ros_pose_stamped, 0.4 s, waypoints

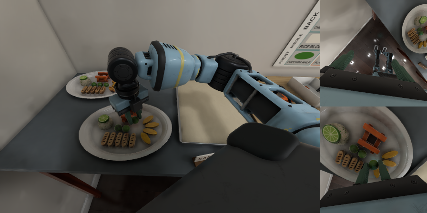R 480 -114 70, 1 0 -100, 16 -99 0, 28. L 374 256 309, -1 0 -100, 0 -100 0, 110. Base. Head -32 45. Camera 187 -42 423, 60 -37 -71, -53 -85 0
right_pose: {position: {x: 0.4803, y: -0.1135, z: 0.0703}, orientation: {x: 0.997, y: 0.080, z: 0.003, w: 0.000}}
right_gripper: {position: 0.0282}
left_pose: {position: {x: 0.3738, y: 0.2563, z: 0.3092}, orientation: {x: 1.000, y: 0.001, z: -0.004, w: 0.001}}
left_gripper: {position: 0.1100}
base: {forward: 0.0000, left: 0.0000, turn_left: 0.000}
head: {pan: -0.557, tilt: 0.792}

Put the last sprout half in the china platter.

right_pose: {position: {x: 0.4790, y: -0.1081, z: 0.0703}, orientation: {x: 0.997, y: 0.079, z: 0.005, w: -0.003}}
right_gripper: {position: 0.0265}
left_pose: {position: {x: 0.3736, y: 0.2557, z: 0.3102}, orientation: {x: 1.000, y: 0.001, z: -0.003, w: 0.001}}
head: {pan: -0.555, tilt: 0.793}
